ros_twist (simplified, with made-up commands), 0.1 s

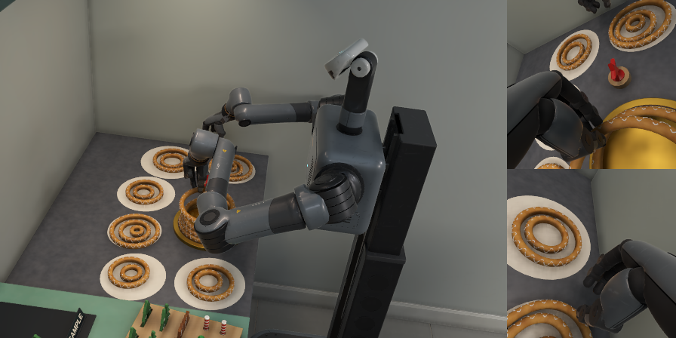R 446 -485 84, -8 5 -100, 87 -49 -9, 25, tips 17 26 123, 25 67 124, 6 67 125, -13 40 66. L 453 -166 116, -8 15 -99, -44 88 17, 6, tips 17 -30 124, 24 -53 124, 6 -52 124, -13 -42 57. Base. Camera 267 1317 1233, 1 -82 -57, -99 -9 11

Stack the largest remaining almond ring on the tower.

right_twist: {linear: {x: 0.000, y: 0.001, z: -0.108}, angular: {x: 0.00, y: 0.00, z: 0.00}}
right_gripper: {position: 0.025}
right_thumb: {thumb_x: 0.000, thumb_y: 0.000, thumb_z: 0.000}
right_index: {index_x: 0.000, index_y: 0.000, index_z: 0.000}
right_middle: {middle_x: 0.000, middle_y: 0.000, middle_z: 0.000}
right_ring: {ring_x: 0.000, ring_y: 0.000, ring_z: 0.000}
left_twist: {linear: {x: -0.028, y: -0.054, z: -0.060}, angular: {x: 0.06, y: -0.06, z: 0.23}}
left_gripper: {position: 0.000}
left_thumb: {thumb_x: -0.016, thumb_y: 0.000, thumb_z: -0.008}
left_index: {index_x: -0.001, index_y: -0.018, index_z: 0.007}
left_middle: {middle_x: 0.000, middle_y: 0.000, middle_z: 0.000}
left_ring: {ring_x: -0.002, ring_y: -0.018, ring_z: -0.005}
cmd_vel: {linear: {x: 0.000, y: 0.000}, angular: {z: 0.00}}
